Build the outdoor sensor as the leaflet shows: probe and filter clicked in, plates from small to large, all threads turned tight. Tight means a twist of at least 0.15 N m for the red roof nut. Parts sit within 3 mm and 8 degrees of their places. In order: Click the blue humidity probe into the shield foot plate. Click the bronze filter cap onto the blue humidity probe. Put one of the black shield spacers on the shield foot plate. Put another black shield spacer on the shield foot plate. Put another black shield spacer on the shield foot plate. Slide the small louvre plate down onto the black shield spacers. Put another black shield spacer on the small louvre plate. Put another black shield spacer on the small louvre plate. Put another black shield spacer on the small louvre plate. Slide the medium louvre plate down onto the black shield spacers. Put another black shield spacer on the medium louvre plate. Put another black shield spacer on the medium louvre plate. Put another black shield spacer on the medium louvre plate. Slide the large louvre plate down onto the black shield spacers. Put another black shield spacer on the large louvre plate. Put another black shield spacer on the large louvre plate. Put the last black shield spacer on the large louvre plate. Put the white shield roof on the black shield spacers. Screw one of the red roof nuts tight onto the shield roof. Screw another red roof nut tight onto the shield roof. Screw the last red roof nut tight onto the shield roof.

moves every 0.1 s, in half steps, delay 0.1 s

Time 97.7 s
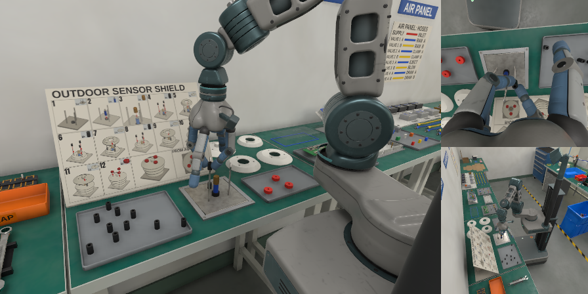C523 R499572394500600500405500530005t500489657i601500654m500514657r403500656e559469377

Ri497500501
hold
R500504500
R500520500
R500538500
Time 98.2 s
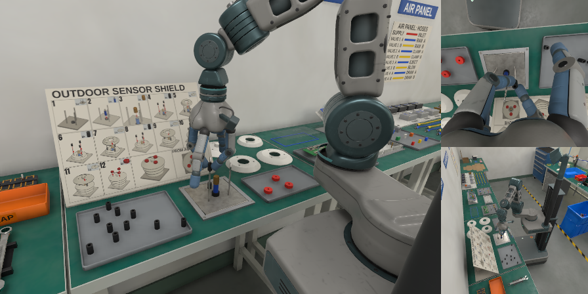C523 R499573395500600500405500530005t500489657i598500655m500514657r403500656e558469377

R500558500
R500570500
R500574500e457520517
R500568500
R500550500
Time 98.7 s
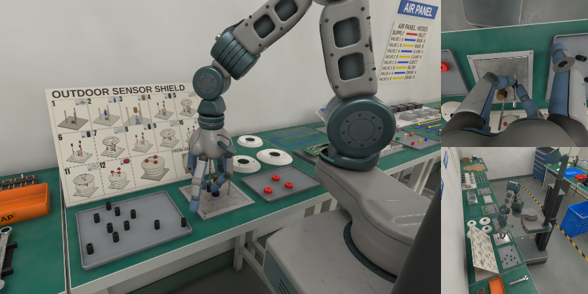C523 R499590394501600500405501530005t500489657i598500655m500514657r403500656e549472381

R500530500
R500512500
hold
R500500500
hold
Rt500507496m500489494
Rt500502499m500496498
Rt500499500m500501500
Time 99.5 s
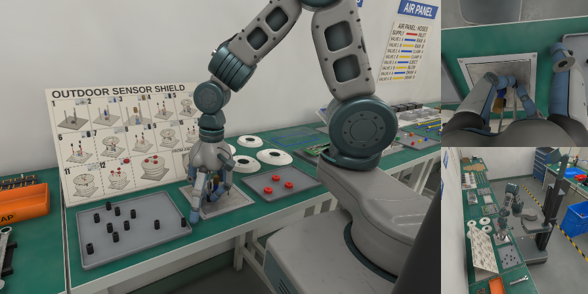C523 R499595394500600500405500530006t500489657i598500655m500514657r403500656e544475382

Rt500497500m500503500
Rt500495500m500505500
Rt500489500i512500494m500509500r487500493
Rt500491500i518500489m500506500r482500490
Ri515500491m500503500r481500488
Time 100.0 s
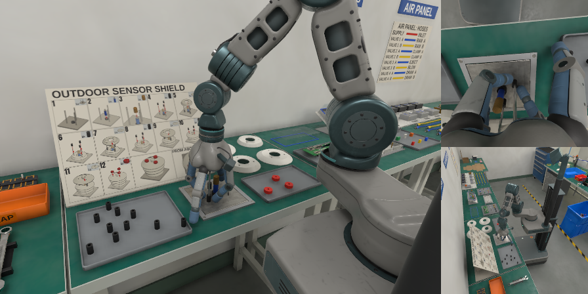C523 R499595394500600500405500530021t500481657i603500653m500521657r397500653e544475382

Ri514500490r486500490
R500498500i509500493r490500492
R500494500i508500494r493500494
R500474500i506500495
R500450500r498500498
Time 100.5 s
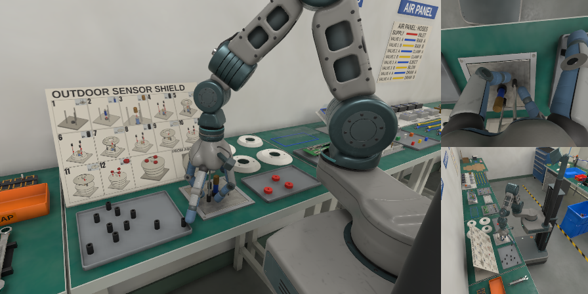C523 R499594394500600500405500530026t500477657i621500641m500523657r378500640e544475382

R500424500
R500406500r499500499
R499402498
R494412494500504500500
R476444478500512500500
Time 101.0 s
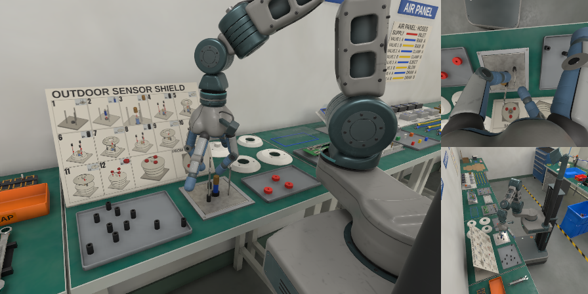C523 R499572394499600500405499530026t500477657i624500638m500523657r376500639e558470378

R458476459499522498500
R442500442499530498500
R436510434497534499500
R432512431498536501500
R433514433500536500500
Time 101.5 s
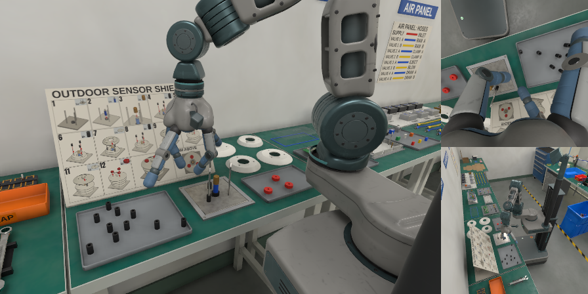C523 R486568381500600500415500552026t500477657i624500638m500523657r376500638e551470375

R439528437501536502500
R447546445501534502500
R463566461501528502500
R479578479498522501500
R494574494498514501500
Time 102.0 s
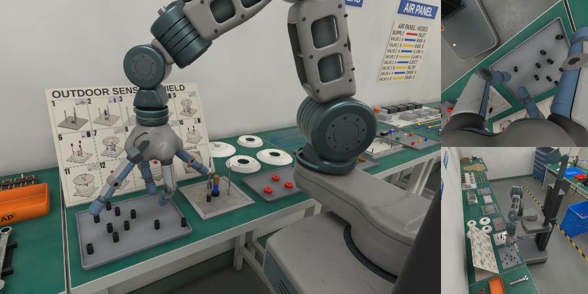C523 R472580367500600500434500575026t500477657i624500638m500523657r376500638e533473369

R500556500499508503500
R503530501
R503510501
hold
hold
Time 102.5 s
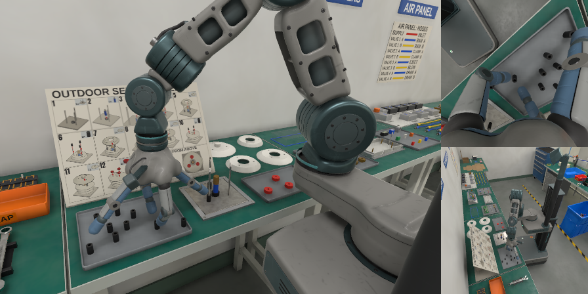C523 R472590367500600500438500579026t500477657i624500638m500523657r376500638e525477368

R500512500t500504500m500496500
R500524500
R500526500t500504500m500496500
R500520500t500504500m500496500
R500510500t500504500m500496500
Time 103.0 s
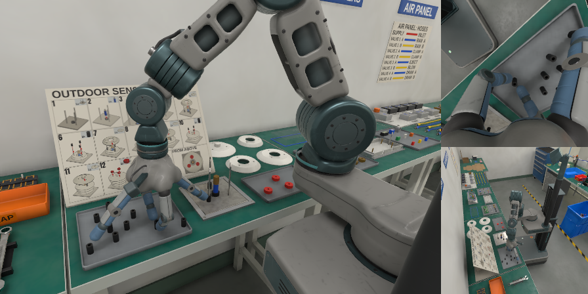C523 R471595367500600499438500579018t500481657i624500638m500519657r376500638e523478368

R500504500t500504500m500496500
Rt500504500m500495500
R500496500t500504500m500496500
R500476500t500504500m500495500
R503454503502502499500t500502499m500496498
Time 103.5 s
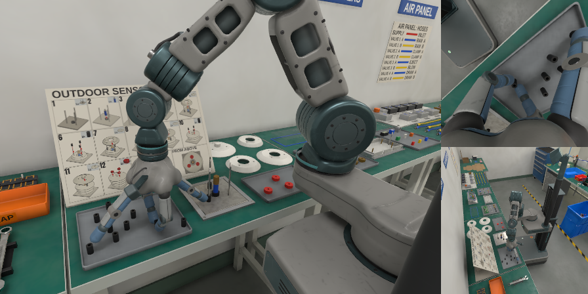C523 R471595367500600499438500579008t500486658i624500638m500514658r376500638e522478368

R512428511502506499500t500505496i496500504m500490494r502500502
R523414520500510500500t500509494i493500506m500485490r506500505
R543424539500516500500r507500506
R561442554499524498500i493500505m500486493r507500506
R570460562499530498500i493500505r507500505
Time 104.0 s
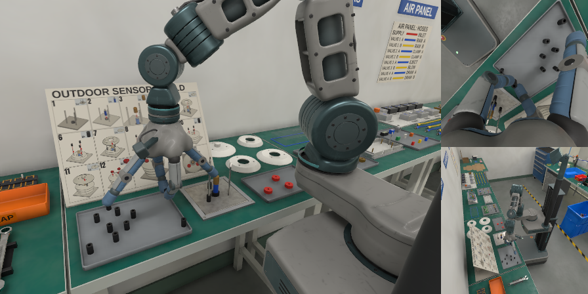C523 R478576373499600500446499584006t500487656i618500644m500512656r382500643e537472370

R573472567499532498500i493500505m500487493r507500505
R576476569499532498500i493500505r507500505
R576476569500532500500i493500505m500486492r507500505
R576476569500532500500i493500504r507500505e573496513
R575478567499530498500i493500504r505500503e564498511
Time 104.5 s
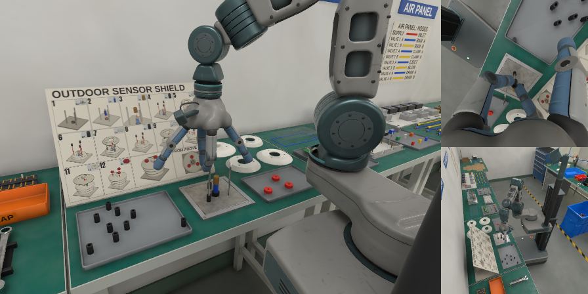C523 R498568391499600500473500596006t500487656i608500651m500512657r392500650e558469374

R566484559499528498500i494500503r501500500
R552492547501522497500i494500503r498500499
R530510528502514499500i495500503r501500500
R512526513i496500502r503500502
R503522503r502500501
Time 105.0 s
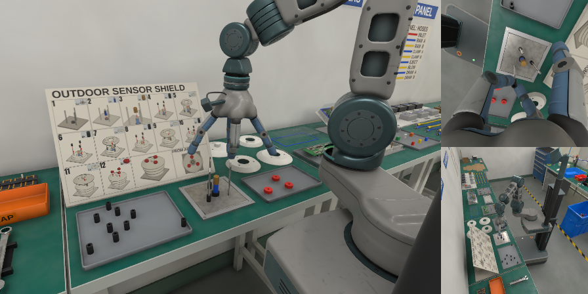C523 R512567403499600500493500600006t500487656i599500655m500512657r394500652e570469376

R501508502r502500501
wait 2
Rr502500501
R500502500
R498504501
R498506501
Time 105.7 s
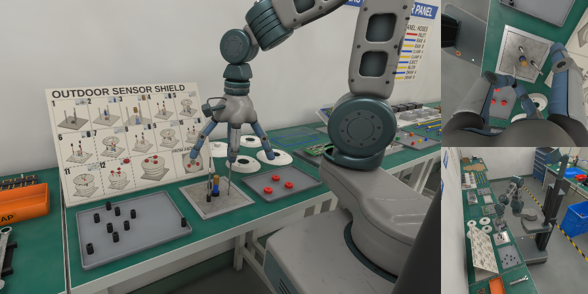C523 R512570403500600500493500600006t500487656i597500656m500512657r398500654e569469376

R500506500r502500501
R502508499
R500508500
hold
hold
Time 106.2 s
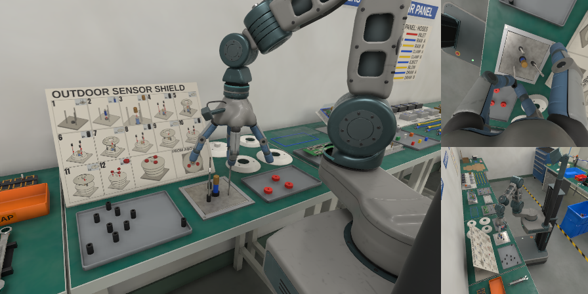C523 R512572403500600500493500600006t500487656i597500656m500512657r400500655e568469377

hold
R500520500
R500542500
R500560500
R502570499
R502572499500500500500
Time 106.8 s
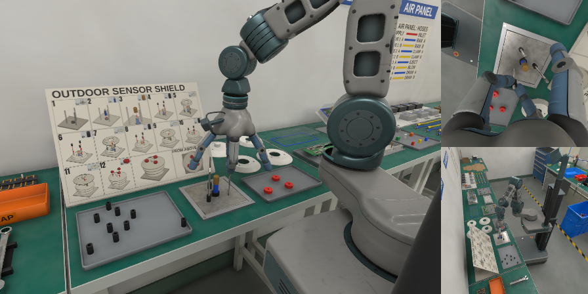C523 R512579403500600500493500600006t500487656i597500656m500512657r400500655e563469379

R499568498
R500550500
R502530499
R502512499
hold
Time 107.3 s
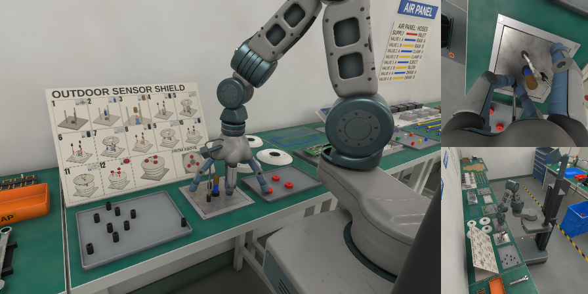C523 R512595403500600500493500600006t500487656i597500656m500512657r400500655e552472384

hold
Rt500506497m500489494r501500500
Rt500502499m500496498
Rt500499500m500501500r499500500
Rt500497500m500503500r499500500
Rt500495500m500505500
Rt500491500i513500493m500509500r489500493
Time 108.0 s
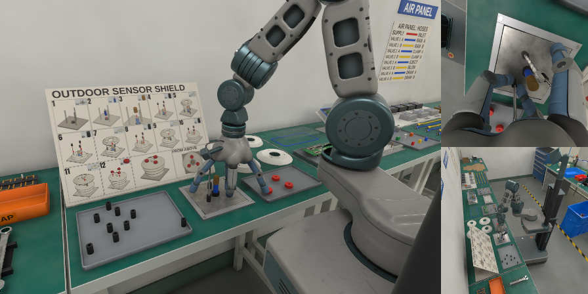C523 R512595403500600500493500600010t500485657i597500656m500515657r400500655e552472384

Rt500494500i515500491r483500489
Ri518500488m500505500r483500488
Rt500499501i514500490r488500491
Ri511500492r492500493
R500494500r494500495
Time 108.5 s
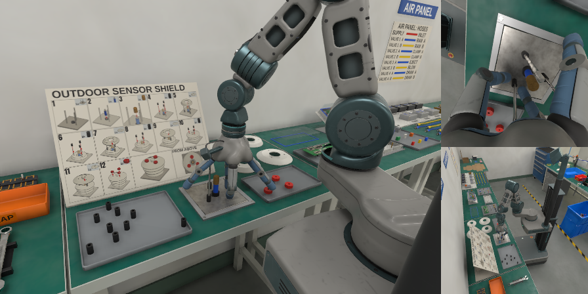C523 R512595403500600500493500600025t500478657i617500644m500522657r381500643e552472384

R500474500i505500496r496500496
R500448500i503500497
R500420500
R501404502r499500499
R501406504
